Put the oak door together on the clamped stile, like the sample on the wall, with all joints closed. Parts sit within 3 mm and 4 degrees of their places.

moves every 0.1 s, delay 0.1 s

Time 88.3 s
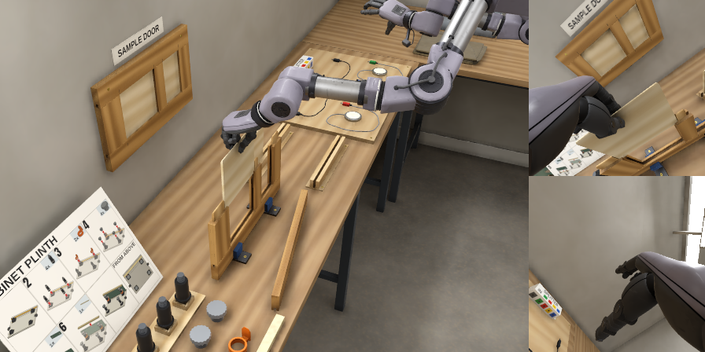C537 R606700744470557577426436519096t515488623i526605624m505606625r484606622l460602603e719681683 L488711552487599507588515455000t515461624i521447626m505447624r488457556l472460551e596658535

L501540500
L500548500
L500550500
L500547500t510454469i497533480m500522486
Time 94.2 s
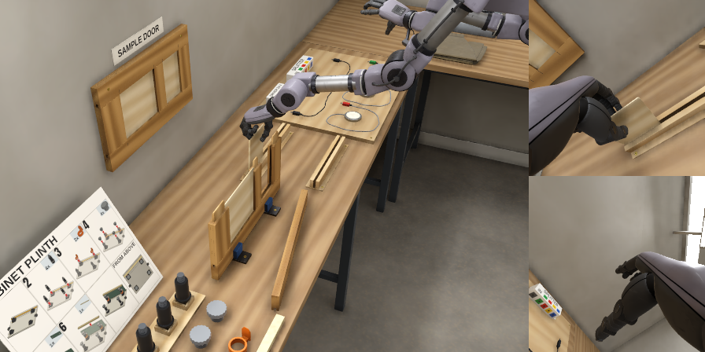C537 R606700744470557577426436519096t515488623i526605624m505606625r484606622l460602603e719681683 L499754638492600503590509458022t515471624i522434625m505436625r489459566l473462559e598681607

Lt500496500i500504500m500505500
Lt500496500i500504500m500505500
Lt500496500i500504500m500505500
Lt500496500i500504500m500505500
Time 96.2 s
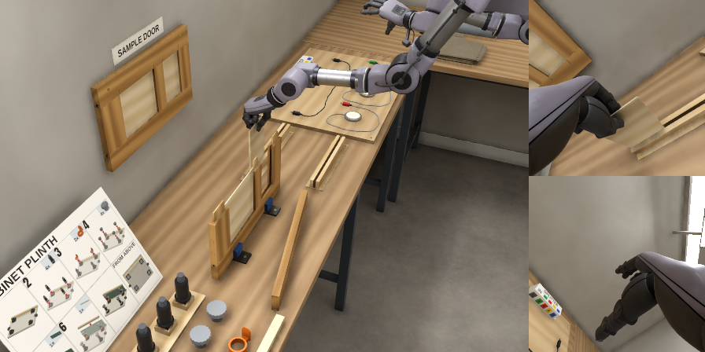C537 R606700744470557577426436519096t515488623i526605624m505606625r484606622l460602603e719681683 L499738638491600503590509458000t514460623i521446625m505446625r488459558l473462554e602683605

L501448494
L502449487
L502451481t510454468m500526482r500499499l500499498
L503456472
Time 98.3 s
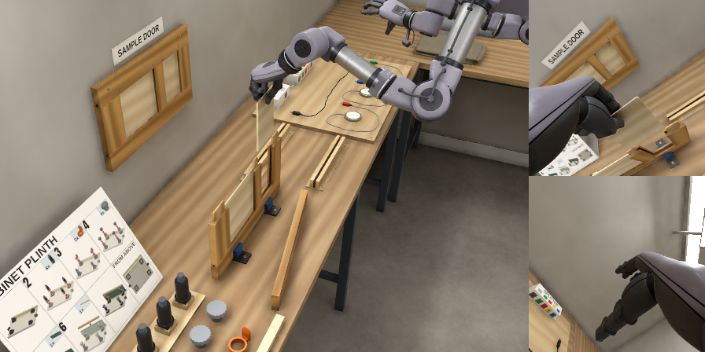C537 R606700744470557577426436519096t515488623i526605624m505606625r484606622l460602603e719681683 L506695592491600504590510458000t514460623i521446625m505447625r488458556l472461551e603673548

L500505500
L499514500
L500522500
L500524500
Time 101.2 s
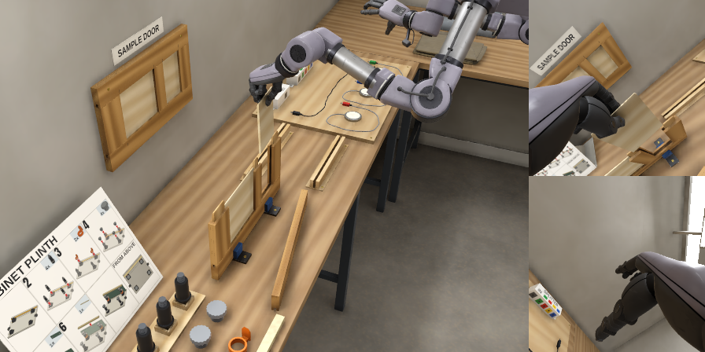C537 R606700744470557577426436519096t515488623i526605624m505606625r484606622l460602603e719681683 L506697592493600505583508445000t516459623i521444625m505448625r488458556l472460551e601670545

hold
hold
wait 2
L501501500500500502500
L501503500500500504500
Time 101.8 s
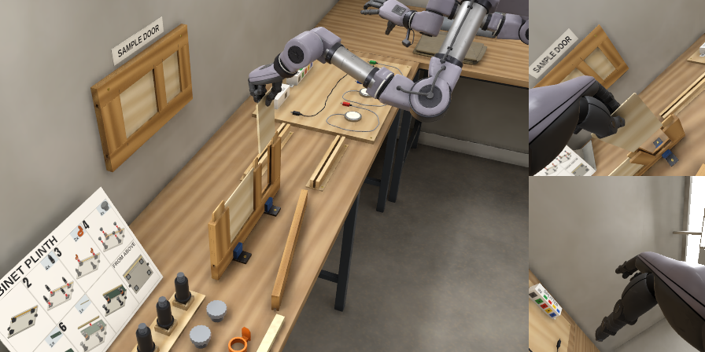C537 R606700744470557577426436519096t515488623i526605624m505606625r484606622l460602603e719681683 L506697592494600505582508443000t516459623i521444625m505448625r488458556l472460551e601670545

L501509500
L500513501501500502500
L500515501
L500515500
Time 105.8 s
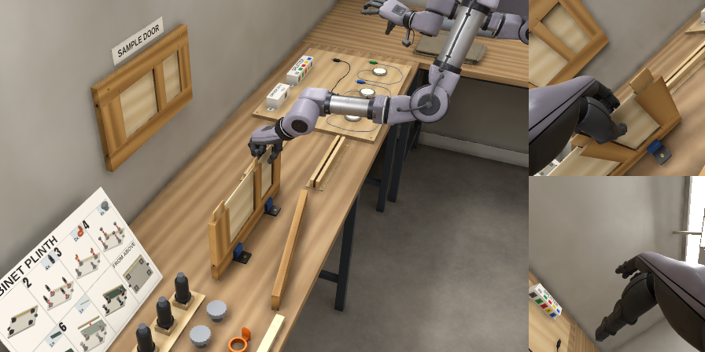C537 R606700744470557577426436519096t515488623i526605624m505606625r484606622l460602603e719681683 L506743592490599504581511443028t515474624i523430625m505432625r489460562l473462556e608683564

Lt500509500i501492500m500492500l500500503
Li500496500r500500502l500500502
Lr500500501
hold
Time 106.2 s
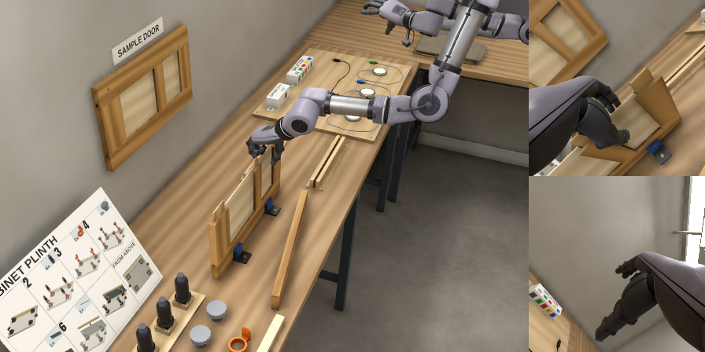C537 R606700744470557577426436519096t515488623i526605624m505606625r484606622l460602603e719681683 L506743592490599504581511443044t515482624i523423625m505424625r489460566l473462559e608682564

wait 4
L500499500
L500493500
L500482500
L501472499
L504467498500499499500
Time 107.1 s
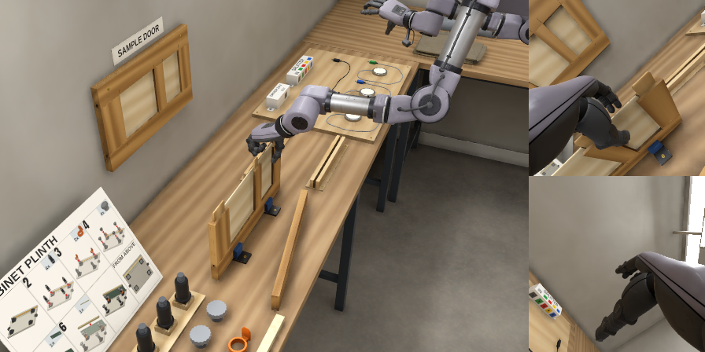C537 R606700744470557577426436519096t515488623i526605624m505606625r484606622l460602603e719681683 L506738592490599504581511443044t515482624i523423625m505424625r489460566l473462559e609682561

L512470494500497498500
L522480490500494497500
L534495485499492496500
L541508482499490495500
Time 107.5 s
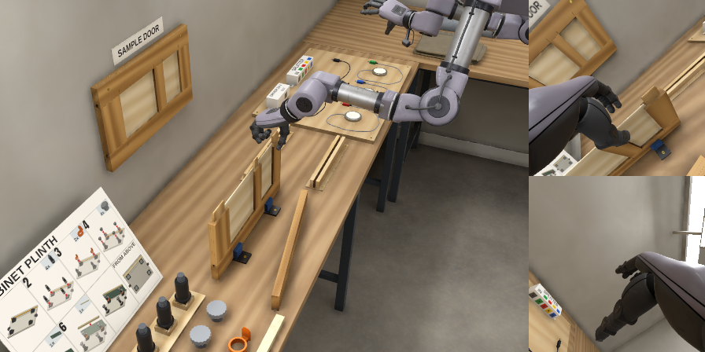C537 R606700744470557576426436519096t515488623i526605624m505606625r484606622l460602603e719681683 L514728588493600503586508449044t515482624i523423625m505424625r489460566l473462559e616679551

L541521482498490495500
L534534484498492495500
L523545490499495497500
L513552494500497498500
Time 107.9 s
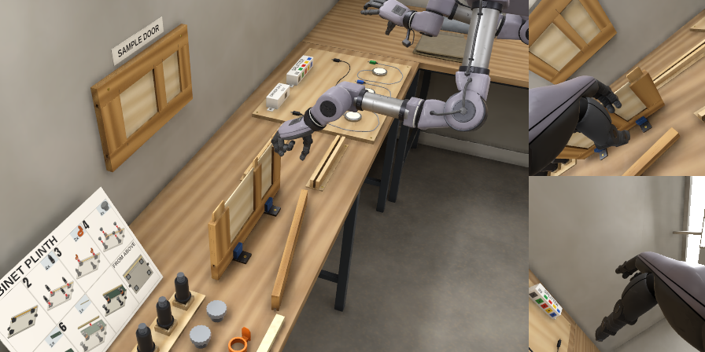C537 R606700744470557577426436519096t515488623i526605624m505606625r484606622l460602603e719681683 L527738582498600500591502459044t515482624i523423625m505424625r489460566l473462559e628680548

L505555498
L500553500
L500545501
L500534500
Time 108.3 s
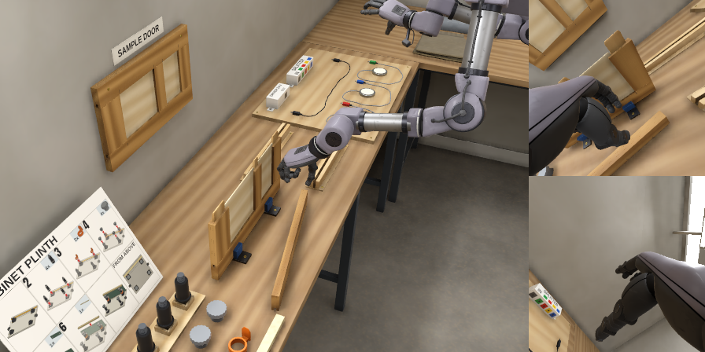C537 R606700744470557577426436519096t515488623i526605624m505606625r484606622l460602603e719681683 L530760581500600501592501461044t515482624i523423625m505424625r489460566l473462559e626685559

L500521500
L500509500
hold
hold
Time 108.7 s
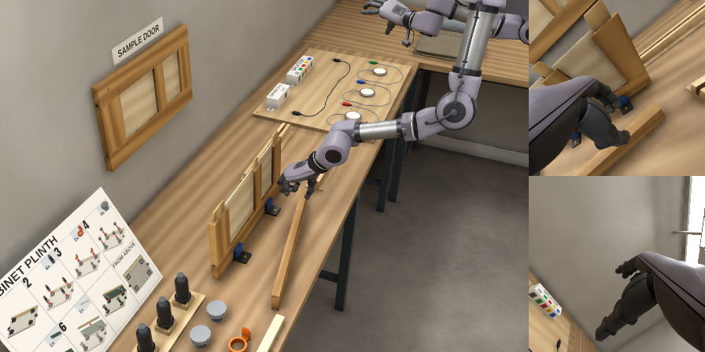C537 R606700744470557577426436519096t515488623i526605624m505606625r484606622l460602603e719681683 L530767581499600501592501460044t515482624i523423625m505424625r489460566l473462559e625686562

hold
B502504505
B509514518
B517528536
B523540550
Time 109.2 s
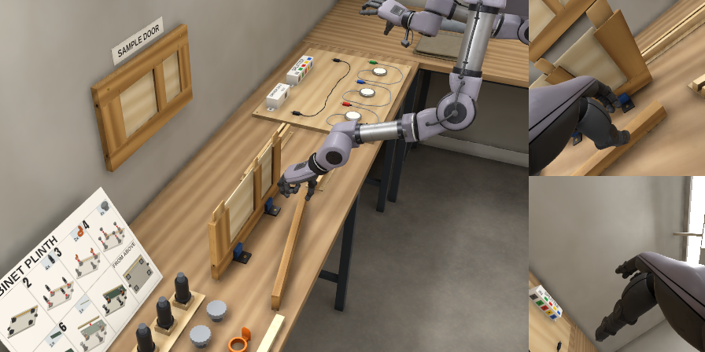C537 R600700740468557576425436516096t515488623i526605624m505606625r484606622l460602603e712681682 L529768575500600501593501463044t515482624i523423625m505424625r489460566l473462559e624686557

B524542552
B521536544
B512520526
hold
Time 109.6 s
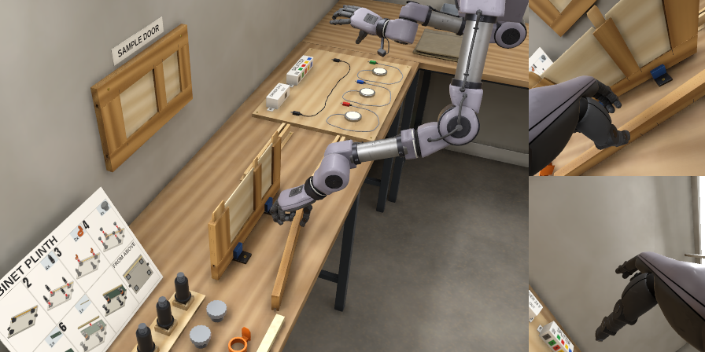C537 R571700718458557571424436507096t515488623i526605624m505606625r484606622l460602603e693681677 L523767544499600500597501476044t515482624i523423625m505424625r489460566l473462559e621686541

hold
hold
hold
hold
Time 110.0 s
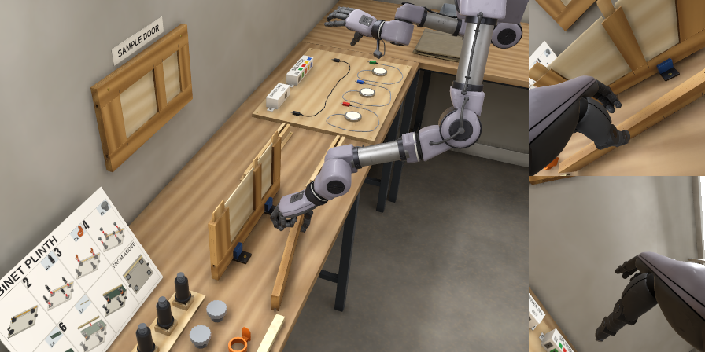C537 R571700718458557570424436506096t515488623i526605624m505606625r484606622l460602603e693681678 L524767544499600500597501477044t515482624i523423625m505424625r489460566l473462559e621686542

hold
L500509500
L500519500
L500528501
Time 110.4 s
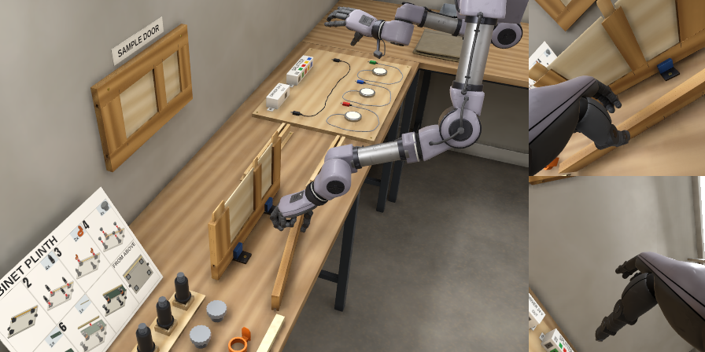C537 R571700718458557570424436506096t515488623i526605624m505606625r484606622l460602603e693681678 L524770544499600500597501477044t515482624i523423625m505424625r489460566l473462559e620686543

L499532500
L500528500
L500520500
L500511500
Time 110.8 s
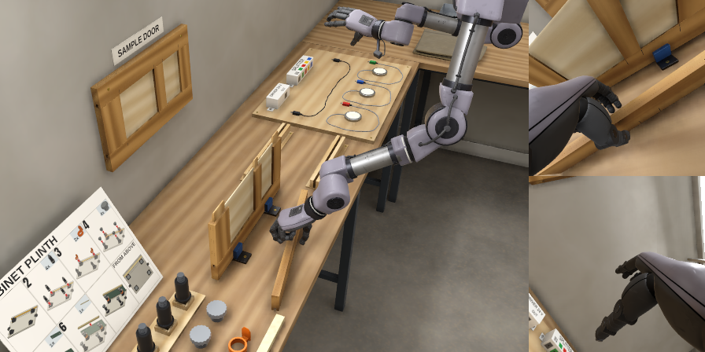C537 R571700718458557570424436506096t515488623i526605624m505606625r484606622l460602603e693681677 L524781544499600501597501477044t515482624i523423625m505424625r489460566l473462559e612687548

L500504500
hold
hold
hold
hold
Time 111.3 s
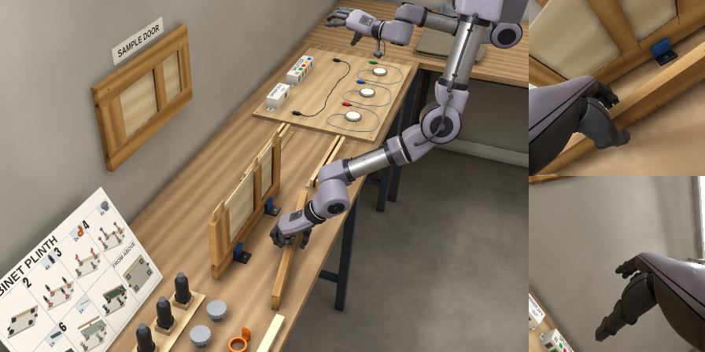C537 R571700718458557570424436506096t515488623i526605624m505606625r484606622l460602603e693681678 L524783544499600500597501477044t515482624i523423625m505424625r489460566l473462559e612687549

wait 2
L499500500t500496500i500503500m500503500
Lt500493500i499506500m500506500
Lt500490500i499509500m500509500
Lt500489500i499510500m500510500
Lt500490500i499511500m500510500
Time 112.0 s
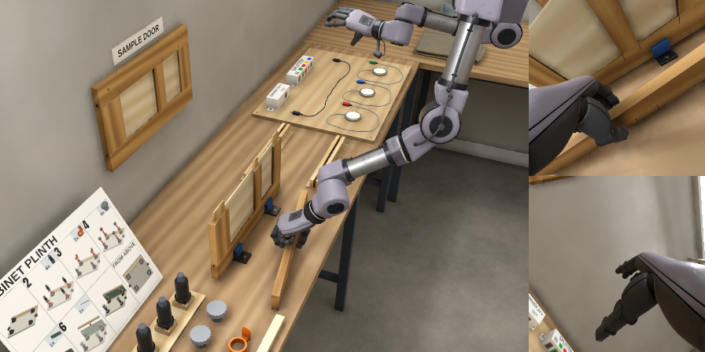C537 R571700718458557570424436506096t515488623i526605624m505606625r484606622l460602603e693681678 L524783544499600500597501477025t515473624i522432625m505433625r489460566l473462559e611687549

Lt501490498i500505499m500505499r500500499l500500499
Lt503473488i499513495m500512494r500500497l500500498
Lt506457475i498521490m500520488l500500497
L500494500t507455472i498524489m500523487r500500497
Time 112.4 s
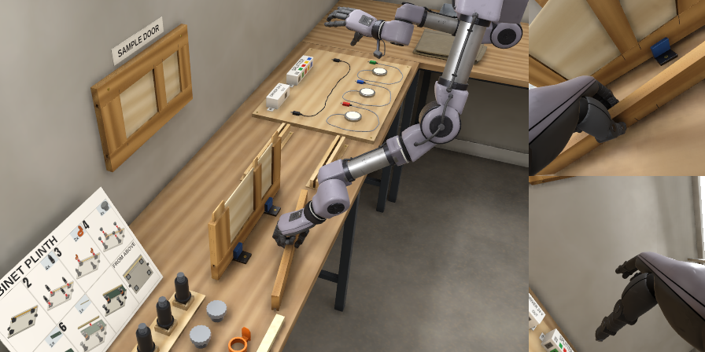C537 R571700718458557570424436506096t515488623i526605624m505606625r484606622l460602603e693681678 L524783544499600500597501477014t515466623i522437624m505437624r489460563l473462557e611687549

L500483500i498525489m500525487r500500497l500500498
L500470500i498526489l500500498
L499458500t507458474i498525489m500524487r500500497l500500498
L499451500t506460477i498524490m500523488l500500498
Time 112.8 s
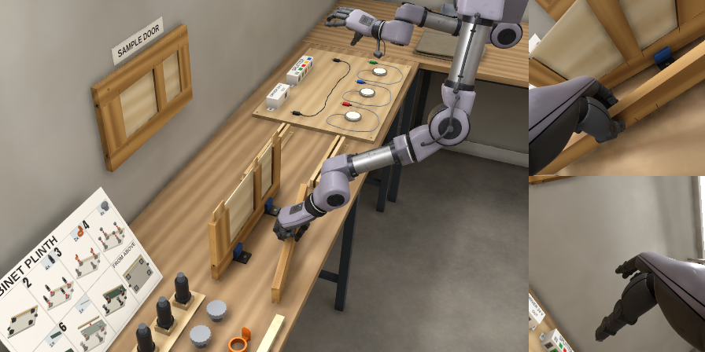C537 R571700718458557570424436506096t515488623i526605624m505606625r484606622l460602603e693681678 L524772544499600500597501477013t515465623i522437625m505437625r489460560l473462555e619687544

L498451500t506464480i498521491m500521489r500499497l500499498
L496450503500501500500t505467483i498520492m500519490l500499498
L491450506t505469485i499518493m500518491r500499498l500499498
L486452509500502500500t504471486m500517492r500499499
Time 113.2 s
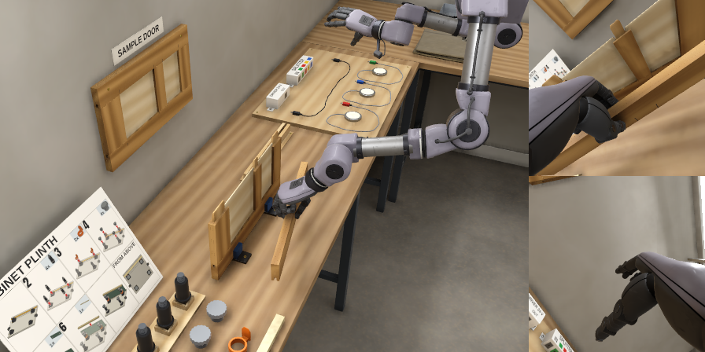C537 R571700718457557570424436506096t515488623i526605624m505606625r484606622l460602603e693681678 L523752545499600500597501476014t515466623i522437625m505437625r488459557l473461552e625684536

L481454513501504500500t504472487i499517494r500499499l500499499
L475457517501505500500i499516494m500516492r500499499
L470460521500505500500l500499499
L466463524500506500500
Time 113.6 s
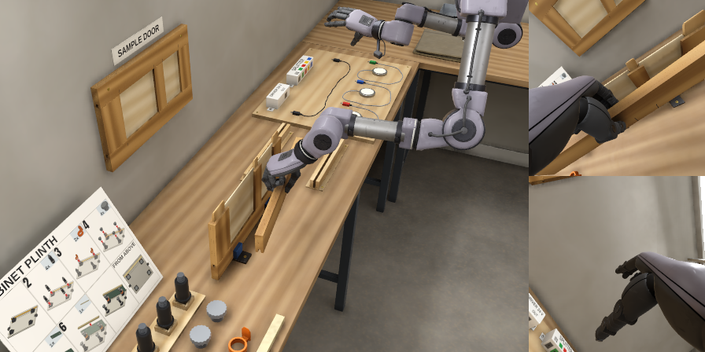C537 R571700718458557570424436506096t515488623i526605624m505606625r484606622l460602603e693681677 L513735552499600500596501471014t515466623i522437625m505437625r488457556l472460551e617683536

L465465525500506500500t504470486i499517493m500517492
L466468523500506500500
L468470522500506500500t505469485i499518493
L474478518500505500500t505468485m500518491
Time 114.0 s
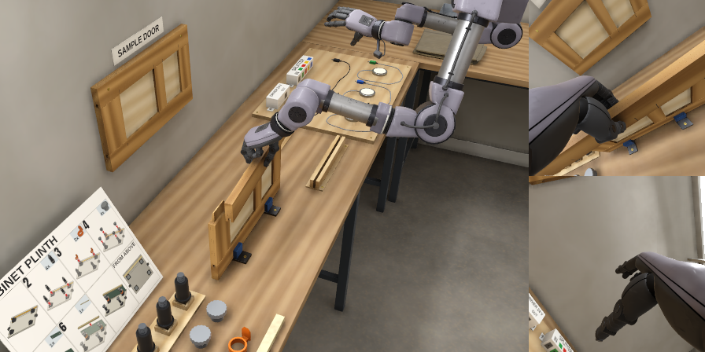C537 R571700718458557570424436506096t515488623i526605624m505606625r484606622l460602603e693681677 L500722562499600500593501462014t515466623i522437625m505437625r488457556l472460551e602683545

L480486514500503500500
L489498508
L495509503
L499512501
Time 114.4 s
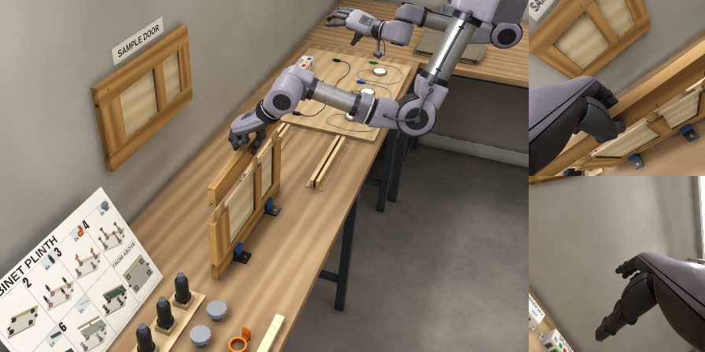C537 R571700718458557570424436506096t515488623i526605624m505606625r484606622l460602603e693681677 L494721566500600500592500460014t515466623i522437625m505438624r488457556l472460551e595683550

L500507500500501501500
hold
Lt504469486m500517492
hold
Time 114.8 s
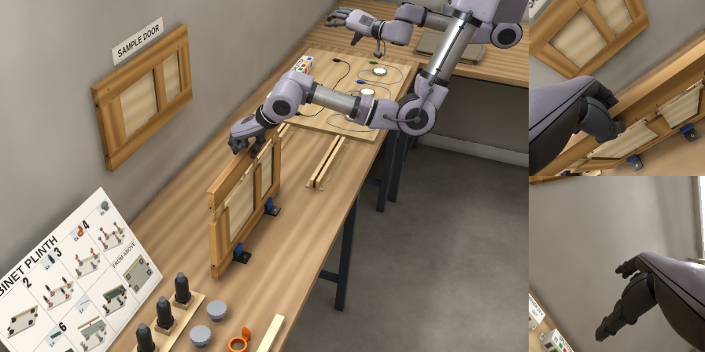C537 R571700718458557570424436506096t515488623i526605624m505606625r484606622l460602603e693681678 L494722566499600500591501459014t515466623i522437625m505438624r488457556l472460551e596683551

L500502499501500500500
L501507499502501501500
L501510499t504469486i499516494m500516492
L501509500
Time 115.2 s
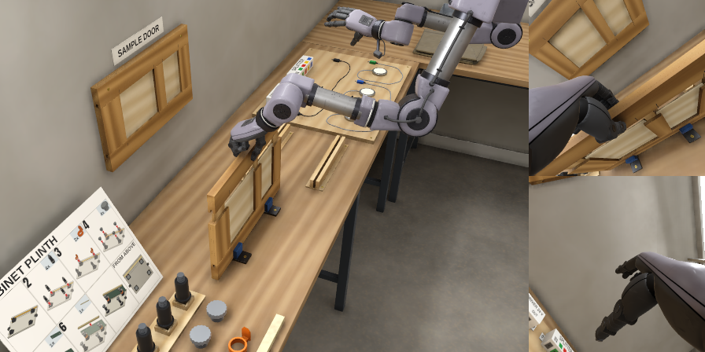C537 R571701718458557570424436506096t515488623i526605624m505606625r484606622l460602603e693681678 L494725566498600502591502458014t515467623i522438625m505438624r488457556l472460551e597683550

L500507500
L500507500
L499504500
L500502500
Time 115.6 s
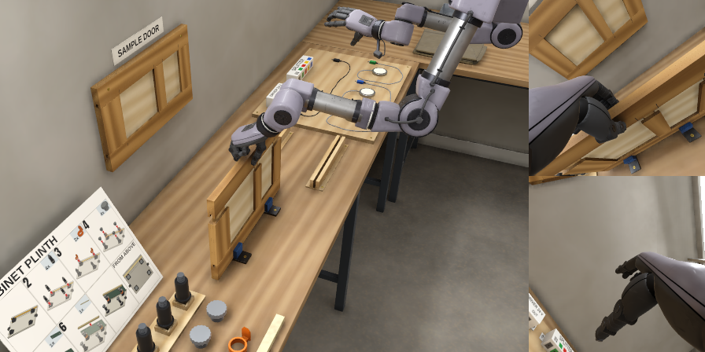C537 R571700718458557570424436506096t515488623i526605624m505606625r484606622l460602603e693681678 L494727566498600502591503458014t515467623i522438625m505438624r488457556l472460551e597683551

hold
hold
L500506500
L500510500
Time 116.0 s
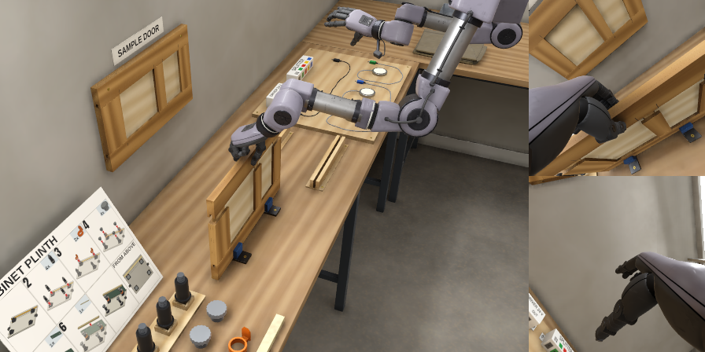C537 R571700718458557570424436506096t515488623i526605624m505606625r484606622l460602603e693681678 L494727566498600502591503458014t515467623i522438625m505438624r488457556l472460551e597683551

L501514500
L502515500t504467484i499518493m500517491
L502515500
L501511500
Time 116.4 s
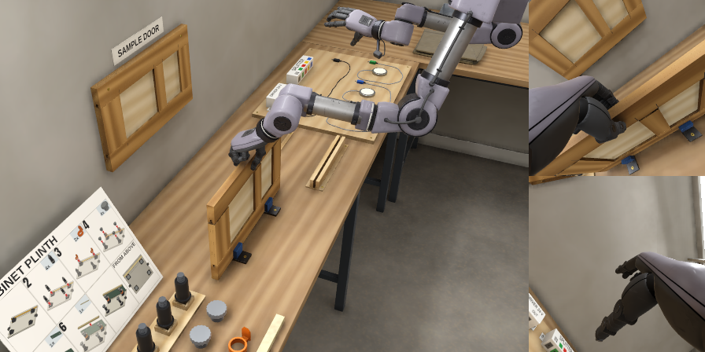C537 R571701718458557570424436506096t515488623i526605624m505606625r484606622l460602603e693681678 L494732566498600502591502458014t515467623i522438625m505438624r488457556l472460551e597684552

L500509500
L501509500500501500500
L502506500t505466483m500518491
L503503499500500499500t505465482
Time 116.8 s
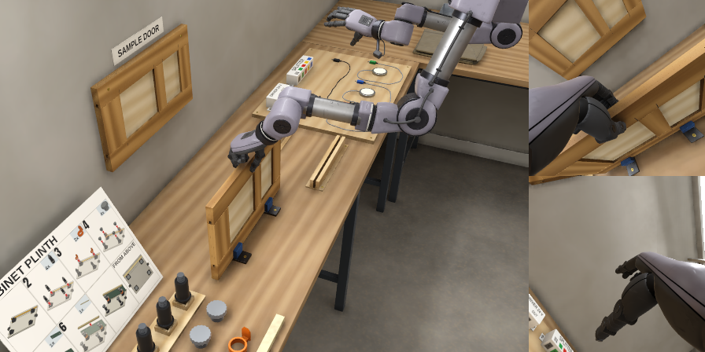C537 R571701718457557570424436506096t515488623i526605624m505606625r484606622l460602603e693681678 L493733566497600502590504457014t515467623i522438624m505438624r488457556l472460551e597684552

Li498519492
hold
L502503500
hold
Lt504466483i499518493
L502501500
L502499499
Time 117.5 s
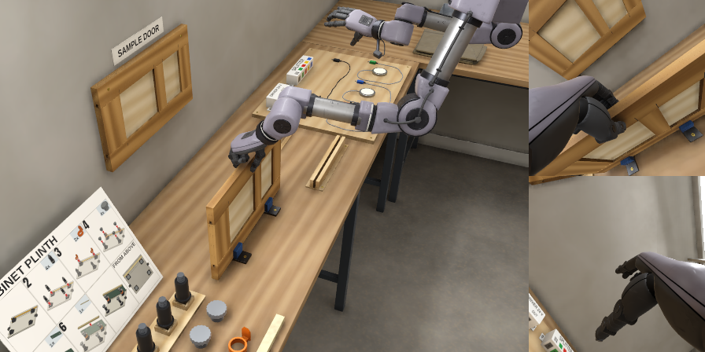C537 R571700718457557570424436506096t515488623i526605624m505606625r484606622l460602603e693681678 L494733566498600502591503458014t515466623i522438625m505438624r488457556l472460551e597684552

Lt505467484
hold
Lt504468485m500517492
hold
L500500500t503475490i499513495m500513494
Lt501491498i500505499m500505499
Lt500501500i500499500m500500499
L500501500m500499500
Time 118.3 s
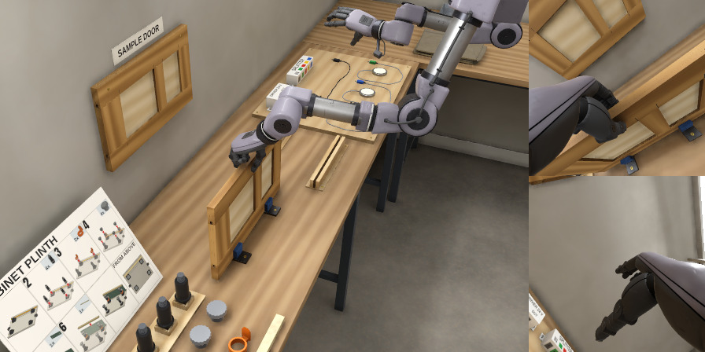C537 R571700718457557570424436506096t515488623i526605624m505606625r484606622l460602603e693681678 L494733566498600502591503458016t515468624i522437625m505437625r488457556l472460551e597684552

Li500499500
Lt500500499i500499500m500499500
Lt500502500i500497500m500497500
Lt500508500i501493500m500493500r500501503l500501502
Lt500512500i501490500m500490500r500501505l500501504
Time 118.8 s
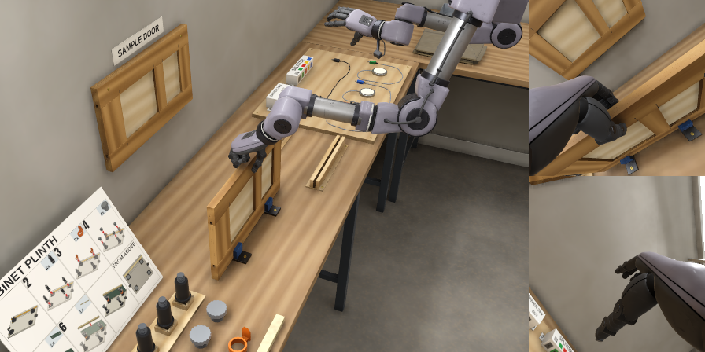C537 R571700718458557570424436506096t515488623i526605624m505606625r484606622l460602603e693681678 L494733566498600502591503458021t515470623i522434625m505434625r488457556l472460551e597684552

Lt500511501i501490501m500490501r500501505l500501505
Lm500494501r500501506l500501505
Li500498500r500501505l500501504
Lr500501504l500501503
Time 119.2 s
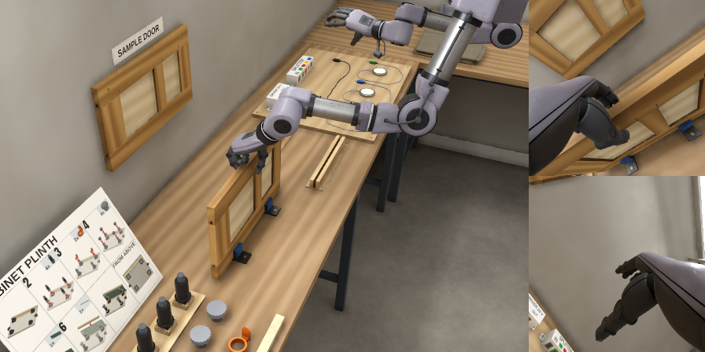C537 R571700718458557570424436506096t515488623i526605624m505606625r484606622l460602603e693681678 L494733566498600502591503458044t515483624i523423626m505424626r489459563l473462557e597684552

Ll500501502
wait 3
L500499500
L500498500
L500490500
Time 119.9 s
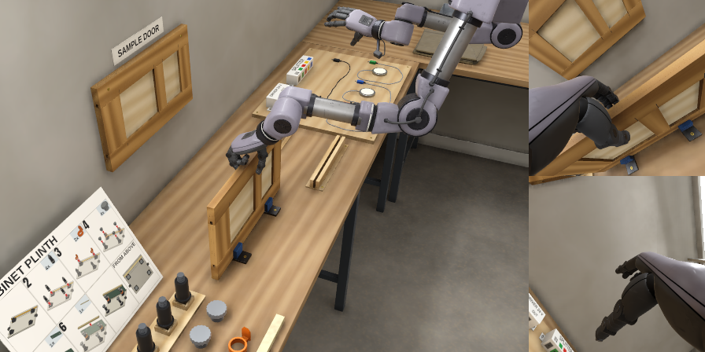C537 R571700718458557570424436506096t515488623i526605624m505606625r484606622l460602603e693681678 L494733566498600502591503458044t515483625i523424625m505424626r489460566l473463559e597684552

L500481500
L500469500
L500461500
L499457500
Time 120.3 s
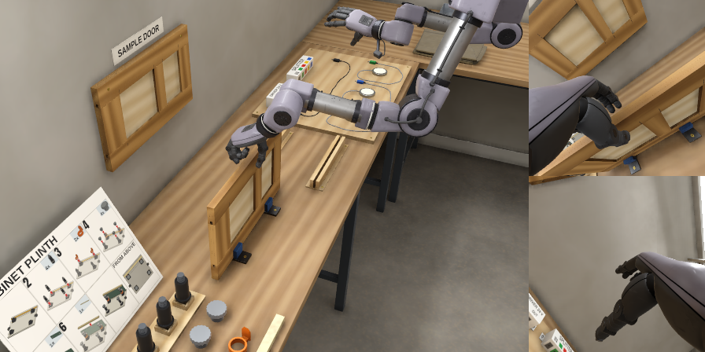C537 R571700718458557570424436506096t515488623i526605624m505606625r484606622l460602603e693681678 L494723566498600502591503458044t515483625i523424625m505424626r489460566l473463559e597683549

L499459500
L500468500
L500478500
L500489500
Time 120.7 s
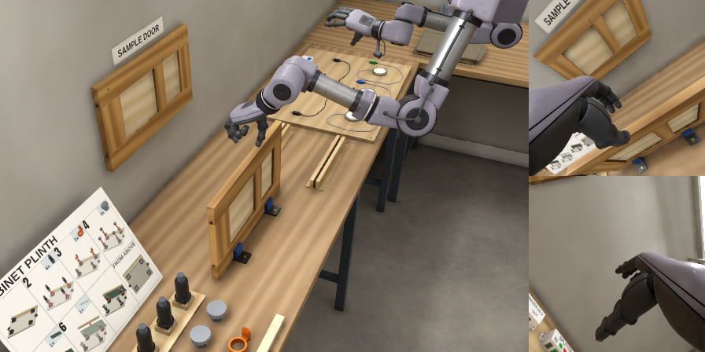C537 R571700718457557570424436506096t515488623i526605624m505606625r484606622l460602603e693681678 L494708566498600502591503458044t515483625i523424625m505424626r489460566l473463559e594681546

L500495500
hold
hold
L500501500
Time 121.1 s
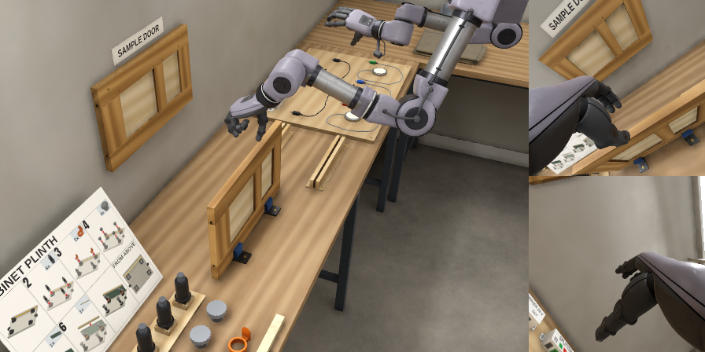C537 R571700718458557570424436506096t515488623i526605624m505606625r484606622l460602603e693681678 L494706566498600502591503458044t515483625i523424625m505424626r489460566l473463559e594681545

hold
hold
hold
hold
